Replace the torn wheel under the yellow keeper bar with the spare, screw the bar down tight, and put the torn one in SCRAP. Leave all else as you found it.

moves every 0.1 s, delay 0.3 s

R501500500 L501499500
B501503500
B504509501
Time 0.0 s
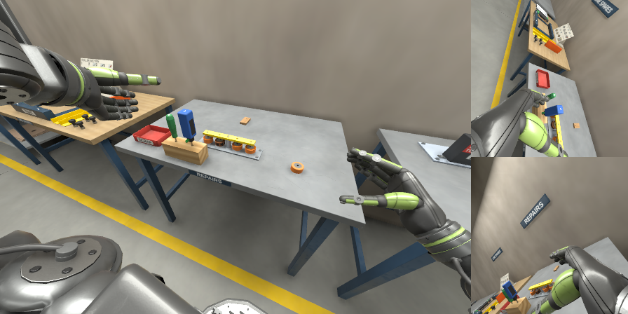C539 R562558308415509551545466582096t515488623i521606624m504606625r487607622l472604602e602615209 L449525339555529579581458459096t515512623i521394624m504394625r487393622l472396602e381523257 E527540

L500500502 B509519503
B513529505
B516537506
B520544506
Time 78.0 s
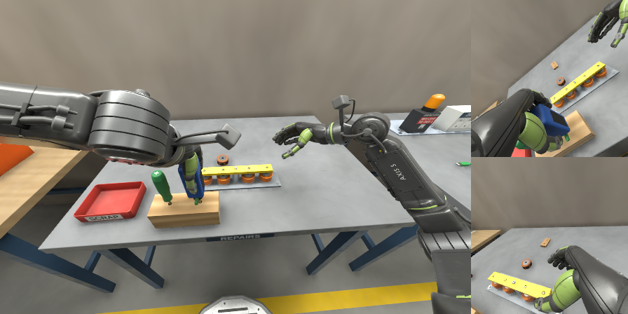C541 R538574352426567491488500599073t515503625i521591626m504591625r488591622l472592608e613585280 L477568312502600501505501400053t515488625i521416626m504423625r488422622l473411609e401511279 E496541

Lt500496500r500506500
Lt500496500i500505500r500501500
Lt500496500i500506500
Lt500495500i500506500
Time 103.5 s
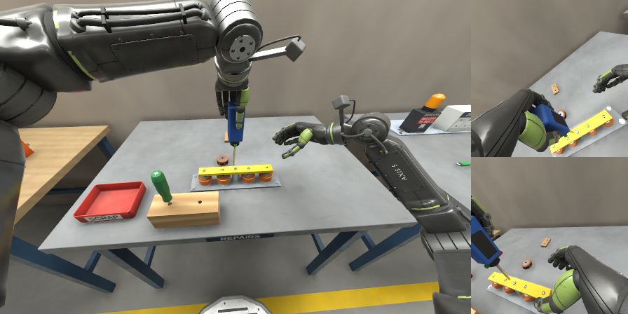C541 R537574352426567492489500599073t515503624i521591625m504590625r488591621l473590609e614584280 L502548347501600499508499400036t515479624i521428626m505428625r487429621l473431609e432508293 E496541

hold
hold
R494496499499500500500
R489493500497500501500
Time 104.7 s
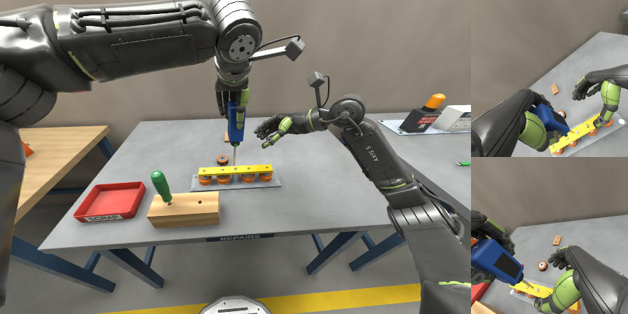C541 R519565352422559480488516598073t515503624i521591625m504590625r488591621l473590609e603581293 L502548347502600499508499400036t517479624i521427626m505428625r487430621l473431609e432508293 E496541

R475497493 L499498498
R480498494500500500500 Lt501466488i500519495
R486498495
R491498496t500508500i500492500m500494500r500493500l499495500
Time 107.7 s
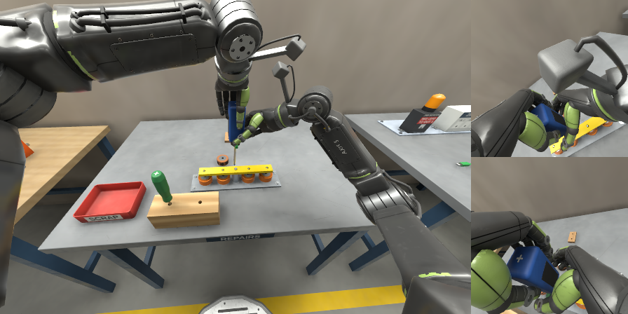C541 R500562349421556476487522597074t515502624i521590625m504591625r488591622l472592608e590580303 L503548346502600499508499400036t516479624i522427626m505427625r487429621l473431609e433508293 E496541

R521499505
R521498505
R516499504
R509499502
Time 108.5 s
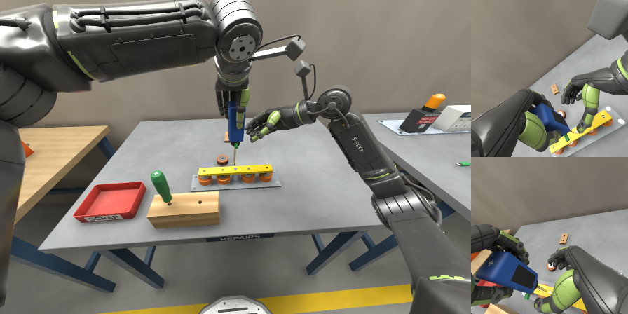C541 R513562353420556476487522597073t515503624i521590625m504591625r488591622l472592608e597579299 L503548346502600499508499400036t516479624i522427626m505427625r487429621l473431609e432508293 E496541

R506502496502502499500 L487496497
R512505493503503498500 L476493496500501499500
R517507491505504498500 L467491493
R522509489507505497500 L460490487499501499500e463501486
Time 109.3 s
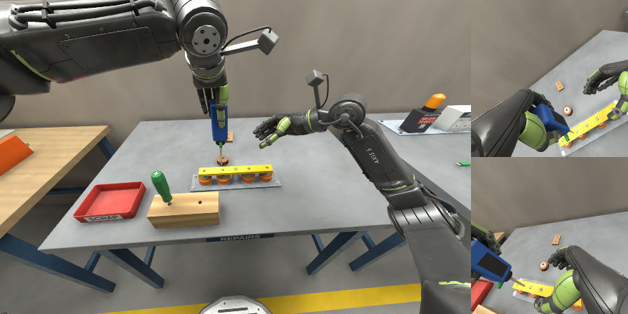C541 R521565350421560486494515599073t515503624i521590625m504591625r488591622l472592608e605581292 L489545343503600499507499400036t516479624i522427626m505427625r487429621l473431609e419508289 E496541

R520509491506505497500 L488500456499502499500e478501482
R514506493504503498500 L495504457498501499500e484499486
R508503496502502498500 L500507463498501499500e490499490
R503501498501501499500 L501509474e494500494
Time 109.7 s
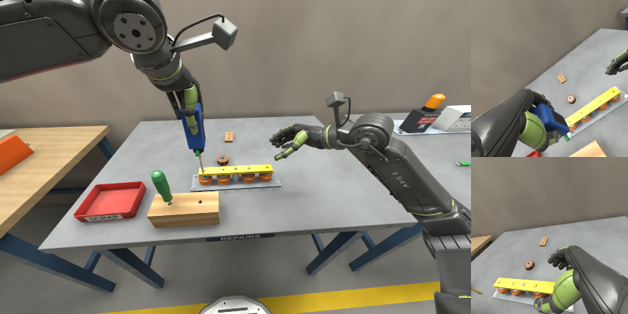C541 R533571346424565501505505600073t515503624i521590625m504591625r488591622l472592608e616583279 L476544330505600498504498400036t516479624i522427626m505427625r487429621l473431609e404509280 E496541

L501510484e497501498
R500499499 L501508493e498501500
L501505497
L500502499
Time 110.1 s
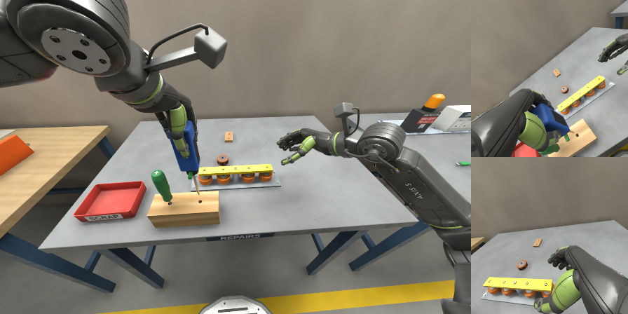C541 R538573345426567506508500600073t515503624i521590625m504591625r488591622l472592608e620582273 L476547315507600497502496400036t516479624i522427626m505427625r487429621l473431609e398509275 E496541

hold
hold
hold
hold
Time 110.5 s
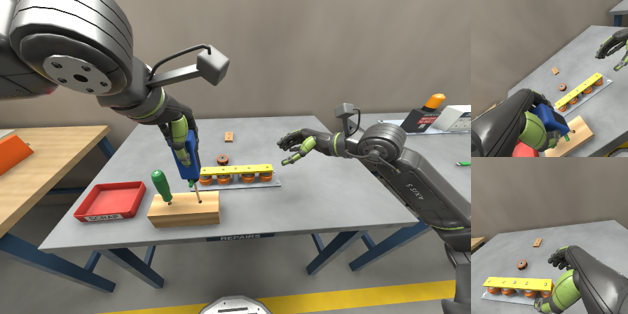C541 R538574345426567506508500600073t515503624i521590625m504591625r488591622l472592608e620582273 L476550313507600496502496400036t516479624i522427626m505427625r487429621l473431609e398510275 E496541

hold
L500499499
L500502500
L501504500
L501507499
L500510499
L499514499
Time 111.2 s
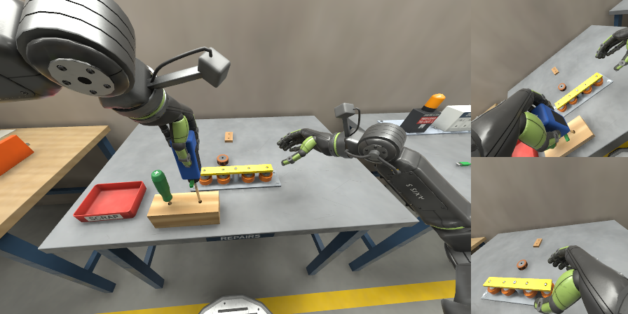C541 R538574345426567506508500600073t515503624i521590625m504591625r488591622l472592608e620582273 L476551314506600496502496400036t516479624i522427626m505427625r487429621l473431609e398510276 E496541

L499518499
L500521499
L500522499
L500520498
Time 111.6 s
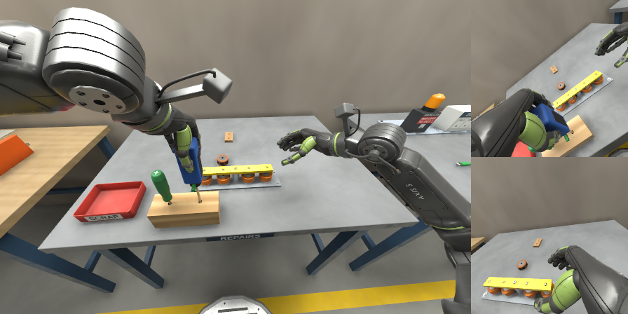C541 R538574345426567506508500600073t515503624i521590625m504591625r488591622l472592608e620582273 L477556314506600496502496400036t516479624i522427626m505427625r487429621l473431609e398512277 E496541

L499516499
L499510499
L499504499i498519494r502507498
L499504498
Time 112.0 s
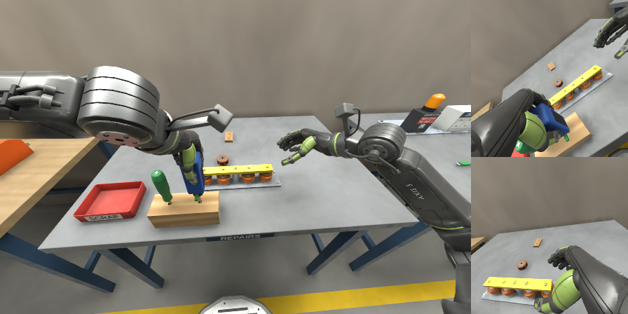C541 R538574345426567506508500600073t515503624i521590625m504591625r488591622l472592608e620582273 L477566314506600496502496400036t516479624i522427626m505427625r487429621l473431609e398516280 E496541

R499499500
hold
hold
hold
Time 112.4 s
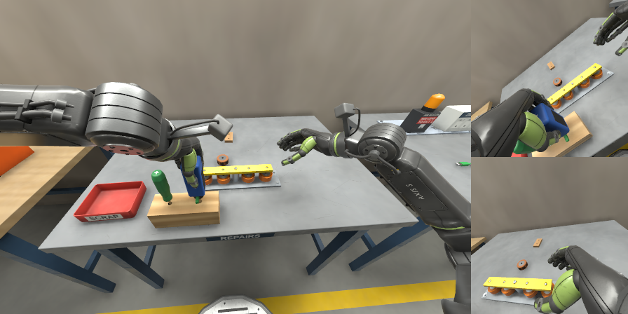C540 R538573345426567506508500600073t515503624i521590625m504591625r488591622l472592608e620582273 L477568314507600497502497400036t516479624i521427625m505428625r488429621l473431609e397517281 E496541

L499499500500500500500
hold
hold
hold
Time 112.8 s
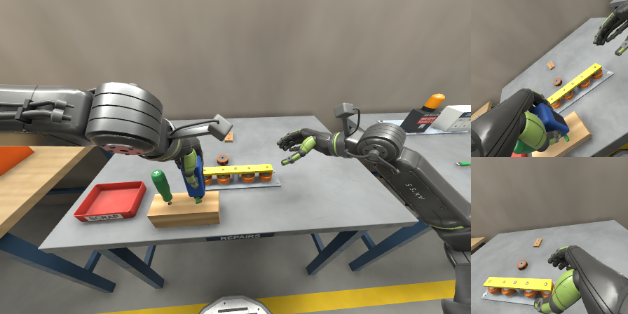C541 R538573345426567506508500600073t515503624i521590625m504591625r488591622l472592608e620582273 L477568314507600497502497400036t516479624i521427625m504428625r488429621l473431609e397517281 E496541

L499498499
Lt500465487i500519495r501506499
hold
hold
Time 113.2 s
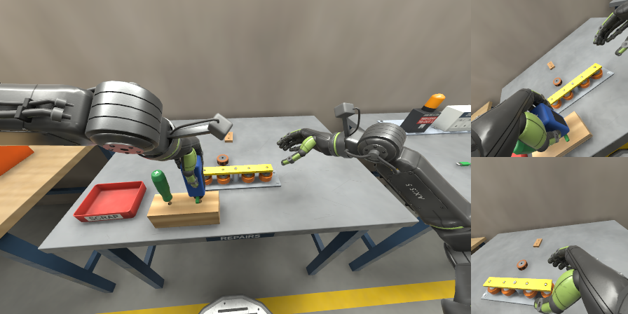C541 R538573345426567506508500600073t515503624i521590625m504591625r488591622l472592608e620582273 L477568314507600496502496400036t516479624i521427625m504428625r488429621l473431609e397517281 E496541

hold
L500499499t500482495i500510498m500504499r500504499
Lt501500500i500501500m500501500r500501500
Lt500502500i500498500m500498500r500498500l500498500
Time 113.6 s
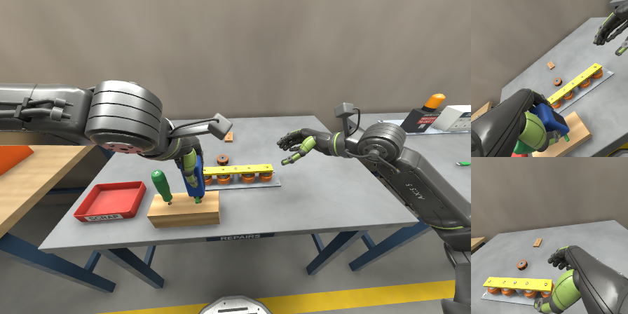C541 R538573345426567506508500600073t515503624i521590625m504591625r488591622l472592608e620582273 L477568314507600496502496400036t516478624i521427625m505427625r489429621l473431609e397517281 E496541

Lt500503500i500496500m500496500r500495500l500495500
Lt499510500i500489500m500489500r500492500l500485500
Lt499516500i500485500m500486500r500486500l500483500
L499500499t499511500i500491500m500491500
Lt500504500r499493500
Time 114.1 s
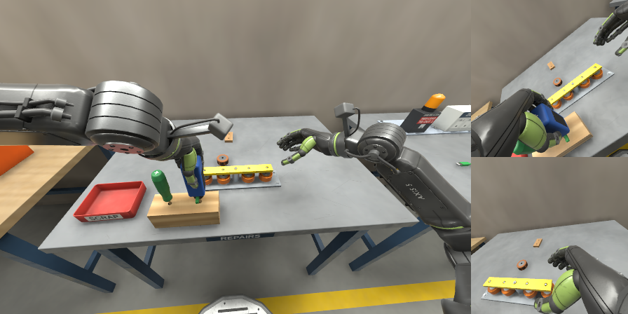C541 R538573345426567506508500600073t515503624i521590625m504591625r488591622l472592608e620582273 L477568314507600497502496400041t516481624i521425625m505426625r488427621l472429609e398517281 E496541

Lt500499500l500498500
hold
L499497498t500504500i500496500m500495500r500495500l500495498
L499495498
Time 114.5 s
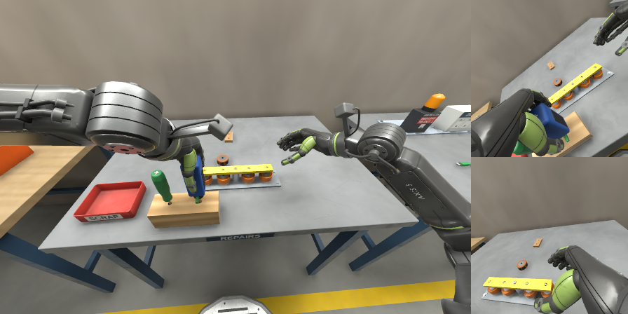C541 R538573345426567506508500600073t515503624i521590625m504591625r488591622l472592608e620582273 L477568314507600497502497400066t515494624i521413625m505414626r488414621l472412609e398517281 E496541

L499486498
L500474498r500498500l501500500
L500465498
L500462498
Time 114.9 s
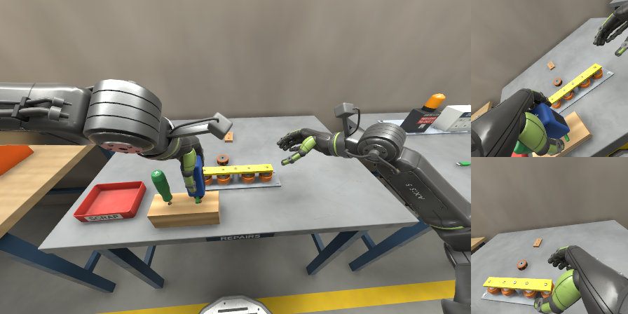C541 R538573345426567506508500600073t515503624i521590625m504591625r488591622l472592608e620582273 L477567314507600497502496400071t515496625i521410626m504410626r487410622l472409608e397517280 E496541

L499468498
L499478499
L499487499
hold
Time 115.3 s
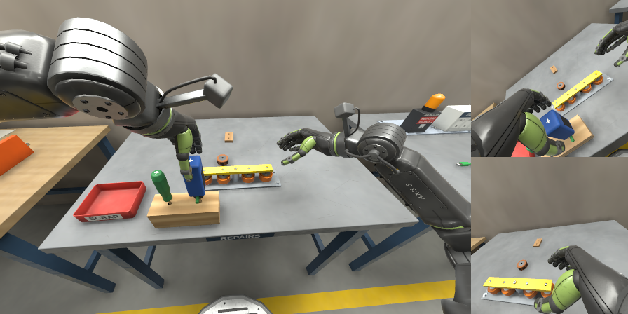C541 R538573345426567506508500600073t515503624i521590625m504591625r488591622l472592608e620582273 L477554314507600497502497400073t515497624i521409625m504409626r487408622l473408608e398512278 E496541

hold
hold
hold
hold
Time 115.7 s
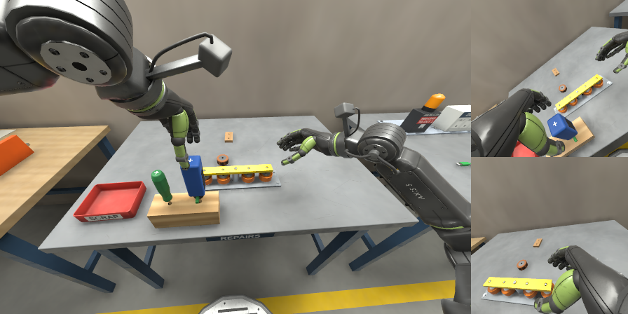C541 R538573345426567506508500600073t515503624i521590625m504591625r488591622l472592608e620582273 L477548314507600497502496400073t515497624i521409625m504409626r487408622l473408608e399510277 E496541

hold
L500500500
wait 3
L499498501502501499500
L500496504504502498500e496500496
L500494509507502497500
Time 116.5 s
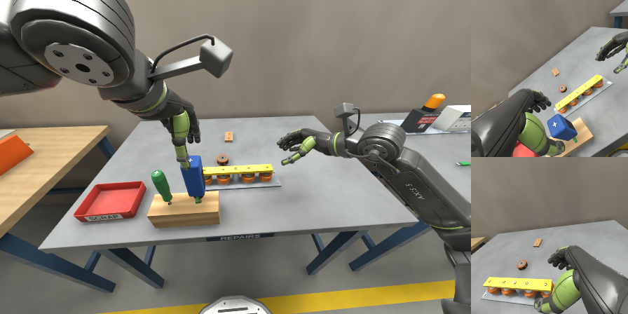C541 R538573345426567506508500600073t515503624i521590625m504591625r488591622l472592608e620582273 L477548314507600497502496400073t515497624i521409625m504409626r487408622l473409608e399510277 E496541

L501492515510503495500
L503493521512505494500
L503495526514506494500
L504500531514507494500
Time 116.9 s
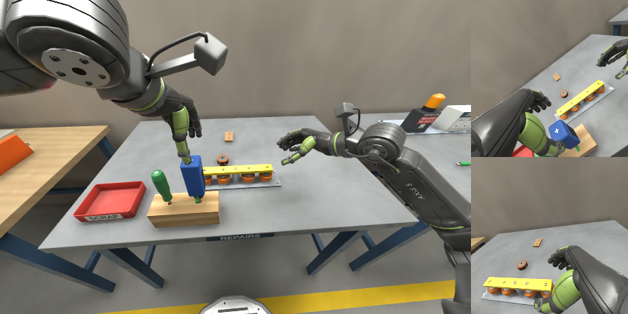C541 R538573345426567506508500600073t515503624i521590625m504591625r488591622l472592608e620582273 L477546318510599504500504400073t515497624i521409625m504409626r487408622l473409608e398510276 E496541

L505506534513507494500
L505514537510507495500e496520509
L505520538506508497500
L506527538503508498500
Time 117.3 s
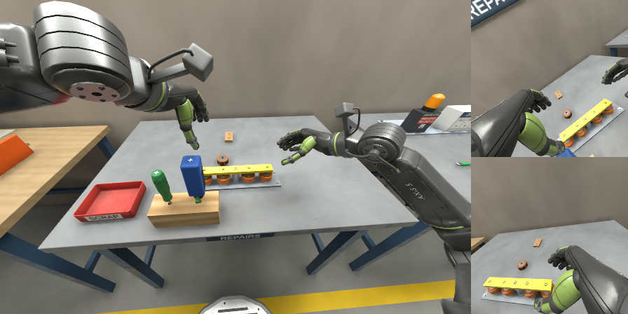C541 R538573345426567506508500600073t515503624i521590625m504591625r488591622l472592608e620582273 L480545331520596522491524403073t515497624i521409625m504409626r487408622l473409608e394516277 E496541

L506532536500507499500
L505535533496506500500
L505537531494506500500e511517516
L505539528493505501500
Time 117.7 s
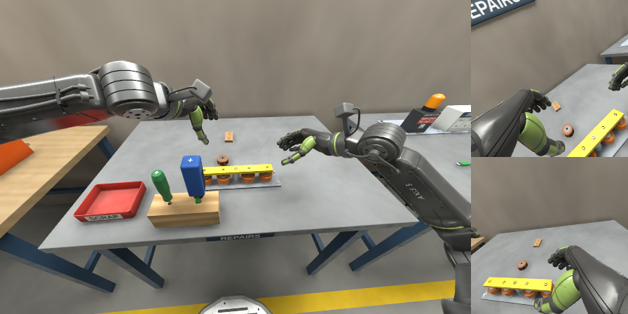C541 R538573345426567506508500600073t515503624i521590625m504591625r488591622l472592608e620582273 L483555347527593526482531407073t515497624i521409625m504409626r487408622l473409608e394526282 E496541

L504540527491505502500
L504541526490505502500
L503541525489504502500
L503538521490503501500
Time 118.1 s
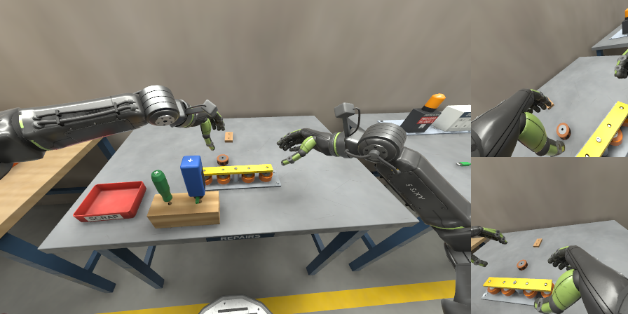C541 R538573345426567506508500600073t515503624i521590625m504591625r488591622l472592608e620582273 L485572360527595514473522406073t515497624i521409625m504409626r487408622l473409608e399534289 E496541

L503532517491503501500e521516514
L502522511494502501500e517509510
L500513506497501501500
L499506502
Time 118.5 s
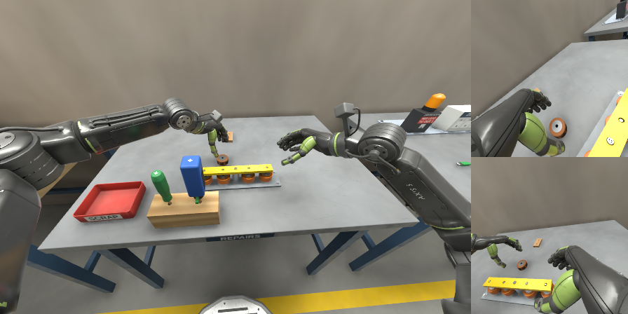C541 R538574345426567506508500600073t515503624i521590625m504591625r488591622l472592608e620582273 L487590370526597497467506406073t515497624i521409625m504409626r487408622l473409608e407542297 E496541

L499500500500500500500
hold
hold
hold
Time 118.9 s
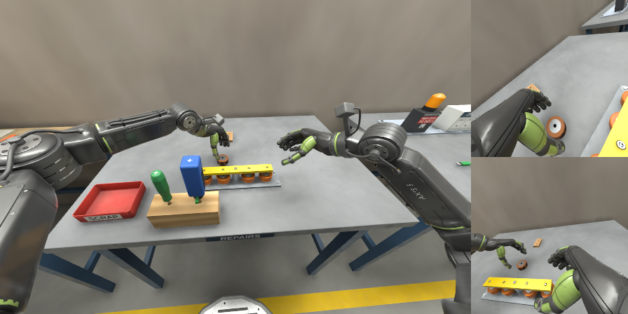C541 R538573345426567506508500600073t515503624i521590625m504591625r488591622l472592608e620582273 L487595373524597492465501406073t515497624i521409625m504409626r487408622l473409608e412545300 E496541

L500502500t500497500i500501500m500501500r500502500l499500500
L500507501t500492500i500504500m500502499
L500513501t500497500i500502500m500501500
L500517501t500492500i500505500m500503500r500504500l500503501
L499518501t500499500i500501500m500501500
L499517500t500492500i500504500m500503500
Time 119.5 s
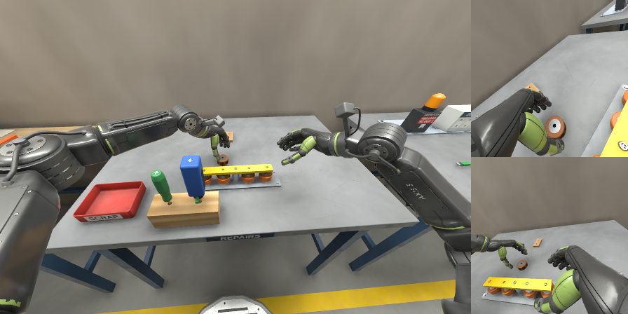C541 R538573345426567506508500600073t515503624i521590625m504591625r488591622l472592608e620582273 L487597373524597492465501406067t515493625i521411625m504410625r487410622l472409608e413546300 E496541

L499512500t500502500i500501500m500503500
L499507499t500497500i500505500m500505500r500505500l500506500
L499503499t500497500i500505500m500505500
Lt500496500m499505500r500505500l500505500
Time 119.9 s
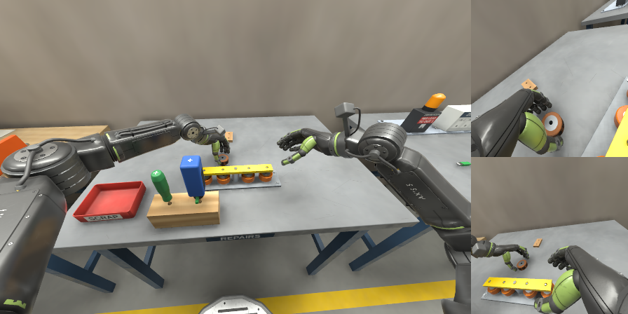C541 R538573345426567506508500600073t515503624i521590625m504591625r488591622l472592608e620582273 L487605374524597492465501406059t515488625i521415625m504412625r488413622l472411609e413550301 E496541

L500500499t500497500i500505500m499505500r500505500l500505500
Lt500497500i500505500m500505500r500505500l500505500
Lt500497500i500505500m500505500r500505500l500505500
Lt500496500i500505500m500505500r500505500l500505500
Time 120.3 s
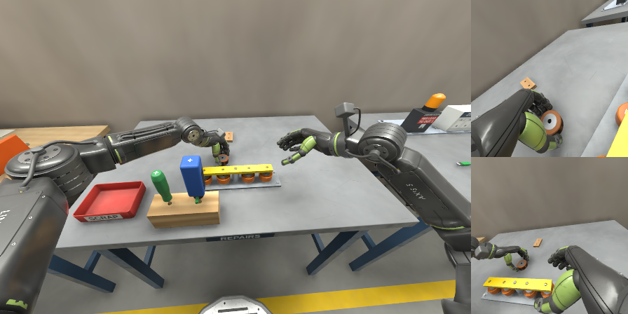C541 R538573345426567506508500600073t515503624i521590625m504591625r488591622l472592608e620582273 L487607374524597492465501406051t515485625i521420625m504418625r488418622l472418609e414552301 E496541

Lt500496500i500505500m500505500r500505500l500505500
Lt500499500i500501500m500501500r500506500
Lt500492498i500503499m500501499
Lt501485497i500506499m500502499
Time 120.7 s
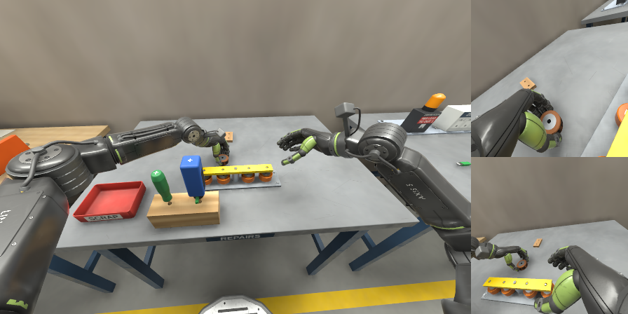C541 R538573345426567506508500600073t515503624i521590625m504591625r488591622l472592608e620582273 L488607374524597492465501406044t515484625i521425626m504423625r488424622l472424609e414552301 E496541

Lt501482497i499508499m500504499
Li499509498m500505499
Lt501484497i499511498m500507499r500501500l500502500
Li500512498m501508499
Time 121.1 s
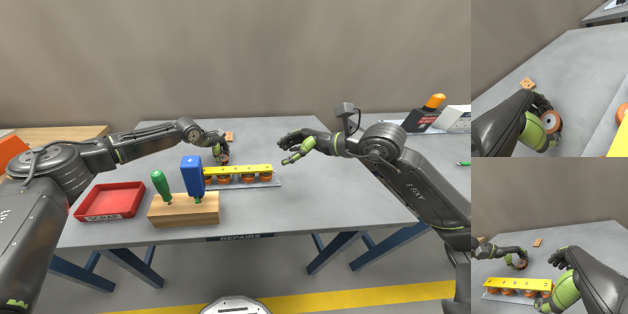C541 R538573345426567506508500600073t515503624i521590625m504591625r488591622l472592608e620582273 L488607374524597492465501406042t515481624i521425625m504423625r488429622l472427609e414552301 E496541

L499498499
L499495499i500511498r500501500
L499491499
L499485498
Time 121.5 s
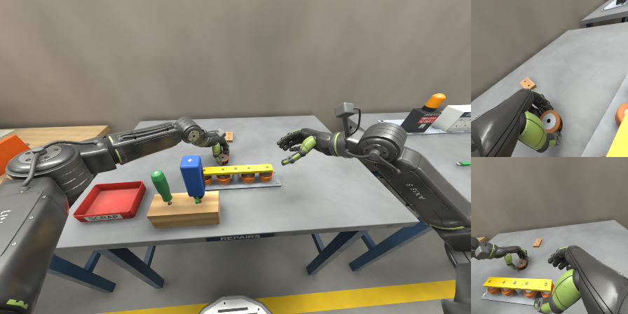C541 R538573345426567506508500600073t515503624i521590625m504591625r488591622l472592608e620582273 L488607374524597492465501406041t516481624i521426625m504424626r488430622l472428609e414552301 E496541

L497479498500499500500
L491475497500497500500e494485497
L483475495500495500500e488482493
L472477491500491500500
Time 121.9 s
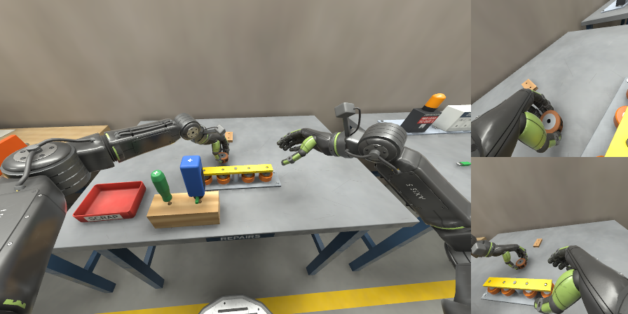C541 R538573345426567506508500600073t515503624i521590625m504591625r488591622l472592608e620582273 L487603374524597492465501406041t516481624i522426625m504424626r488431622l472429609e413550301 E496541

L462481487499487500500
L455481485500485499500
L453485483500484499500
L453488480500484500500
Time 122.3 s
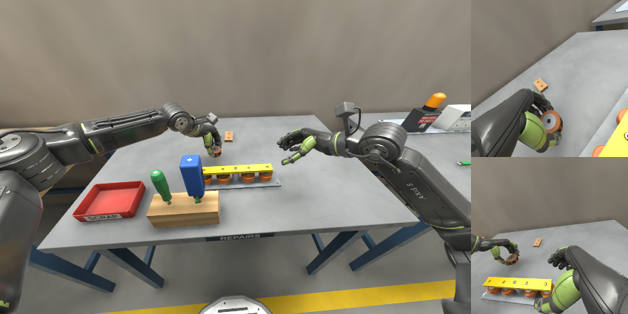C541 R538573345426567506508500600073t515503624i521590625m504591625r488591622l472592608e620582273 L478593371525597494475500403041t516481624i522426625m504424626r488431622l472429609e407543297 E496541

L454489478500484500500e470491471
L455491477499483500500
L456493476499483500500
L457496473499483500500
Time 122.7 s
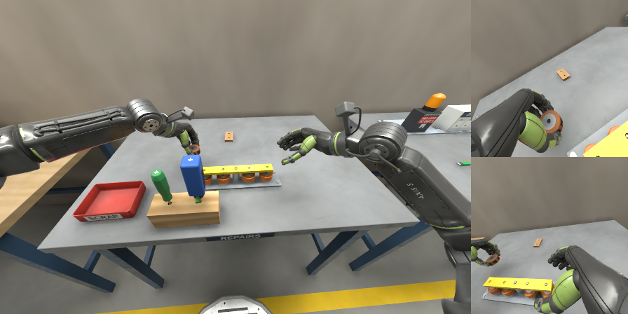C541 R538573345426567506508500600073t515503624i521590625m504591625r488591622l472592608e620582273 L459587364526597501499501400041t516481624i522426625m504424626r488431622l472429609e393540286 E496541

L459497471500484500500
L460499470500484500500
L461502469500484500500
L462504467499483500500e483504464
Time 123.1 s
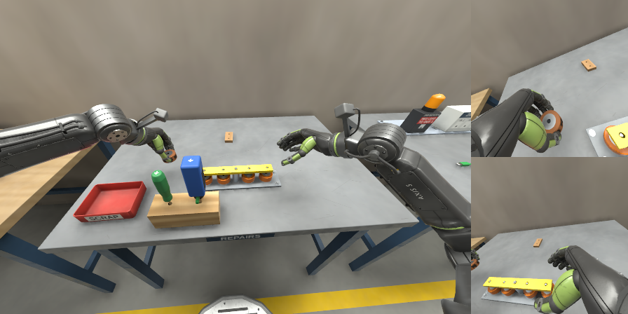C541 R538574345426567506508500600073t515503624i521590625m504591625r488591622l472592608e620582273 L440585353525596507525500403041t516481624i522426625m504424626r488431622l472429609e382539272 E496541

L463505465499483500500
L465507463500484500500
L468509463500484500500
L472509466499486500500
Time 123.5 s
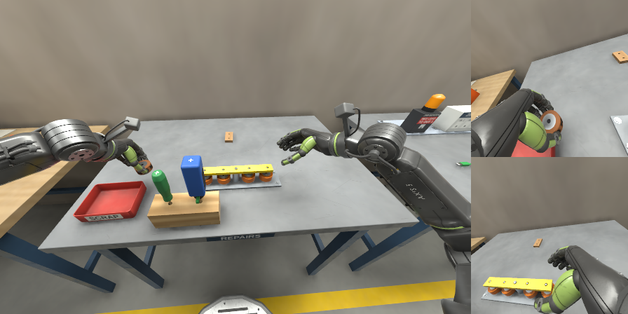C541 R538573345426567506508500600073t515503624i521590625m504591625r488591622l472592608e620582273 L423587340523596513548500413041t516481624i522426625m504424626r488431622l472429609e373542257 E496541

L477508471499488500500
L484506479499491500500
L490503487500495500500
L496501494500498501500
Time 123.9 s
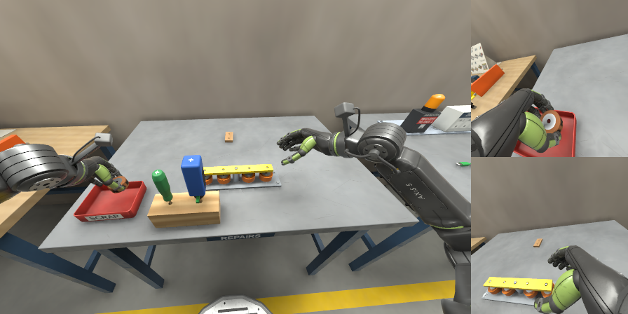C541 R538573345426567506508500600073t515503624i521590625m504591625r488591622l472592608e620582273 L410590325520596518567500426041t516481624i522426625m504424626r488431622l472429609e368547240 E496541

hold
hold
L500499500
hold
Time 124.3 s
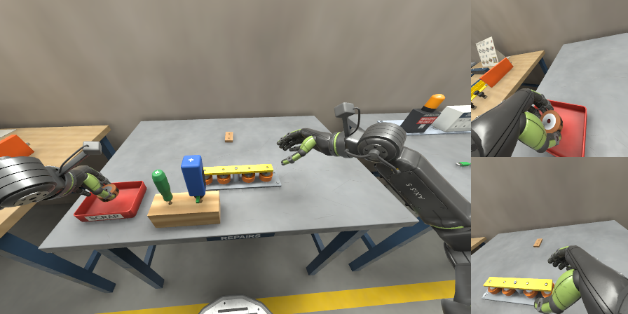C540 R538573345426567506508500600073t515503624i521590625m504591625r488591622l472592608e620582273 L406592320518596519572501431041t516481624i522426625m504424626r488431622l472429609e367550234 E496541

L500502500
L500506500
L501512500
L501517500
L501521501
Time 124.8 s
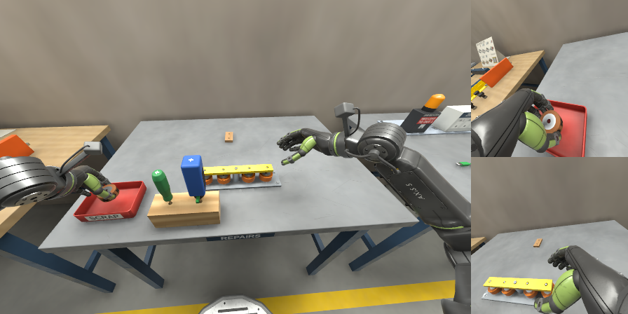C541 R538573345426567506508500600073t515503624i521590625m504591625r488591622l472592608e620582273 L406593321518597519572501430041t516481624i522426625m504424626r488431622l472429609e367550234 E496541

L500522501
L500519500
L500514499
L501508499
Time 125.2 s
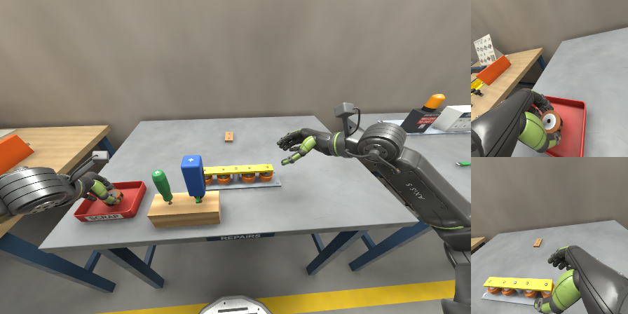C541 R538573345426567506508500600073t515503624i521590625m504591625r488591622l472592608e620582273 L406600321518597519572501430041t516481624i522426625m504424626r488431622l472429609e367551234 E496541

L501504499t500487498i499508499m500506498
Lt500496500i500502500m500502500
Lt500501500i500499500m500499500r500499500l500499500
Lt500503500i500497500m500497500r500496500l500496500
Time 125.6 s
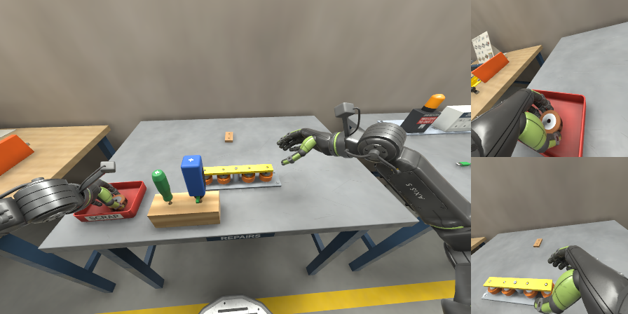C540 R538573345426567506508500600073t515503624i521590625m504591625r488591622l472592608e620582273 L406606321518596520572501431041t516481624i522426625m504424626r488431622l472429609e367551235 E496541

Lt500505500i500495500m500495500r500494500l500494500
L500500500t500511500i500488500m500489500r500487500l501486500
Lt500509500i500491500m500488500r500486501
Lt499505500m500490500r500487500
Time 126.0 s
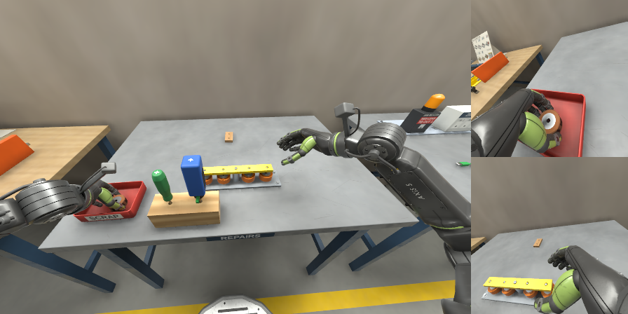C541 R538573345426567506508500600073t515503624i521590625m504591625r488591622l472592608e620582273 L406607321518596519572501431045t516483624i522424626m504422626r488430621l472428609e367552235 E496541

Li499499500r500487499
Lm500502500r500489499l500498500
Lm500505500
Lm500505500r500503501
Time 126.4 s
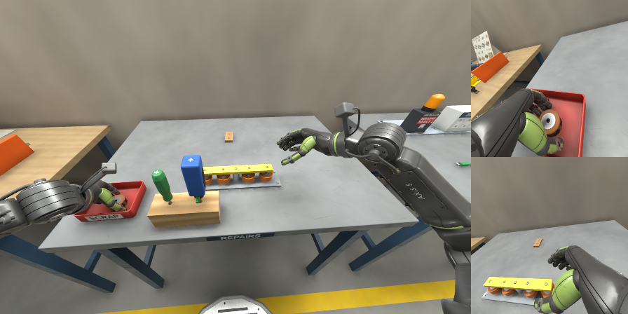C540 R538573345426567506508500600073t515503624i521590625m504591625r488591622l472592608e620582273 L406607321518597519572501431065t515493624i522414626m504410626r488417622l473414609e367552235 E496541

Lm500505500r500506501
Lr500506501
Lm500503500r500504500
L501499499m500501500
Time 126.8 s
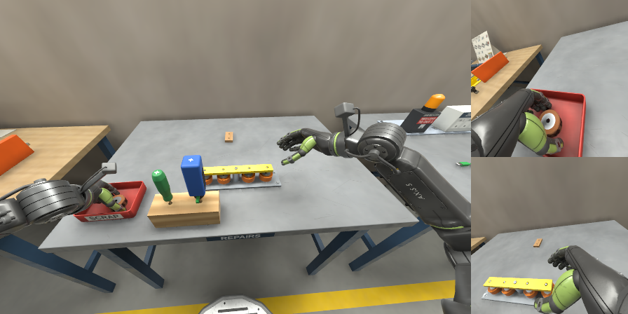C541 R538573345426567506508500600073t515503624i521590625m504591625r488591622l472592608e620582273 L406607321518597519572501430064t515492624i521414626m504412625r488407621l473412609e367552235 E496541

L501495499m500499500r499503500
L500488500
L500478500
L500469499m500499500r500499500
